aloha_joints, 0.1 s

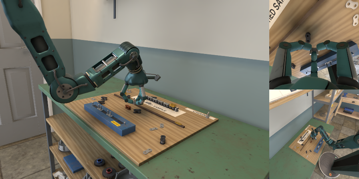R joints 15 13 111 23 -90 149, 484 -62 67, 1 -1 -100, -92 -39 0, 18, tips 0 -16 136, 14 8 136, -17 10 137. Torso joints 689. Base. Camera -4 -648 368, 60 74 -30, 78 -62 3
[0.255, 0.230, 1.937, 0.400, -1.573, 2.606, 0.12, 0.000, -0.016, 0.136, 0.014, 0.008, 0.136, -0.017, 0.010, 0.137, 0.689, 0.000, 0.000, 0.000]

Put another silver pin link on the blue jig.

[0.181, 0.117, 2.093, 0.487, -1.676, 2.509, 0.02, 0.000, -0.015, 0.135, 0.011, 0.006, 0.134, -0.011, 0.007, 0.133, 0.689, 0.000, 0.000, 0.000]
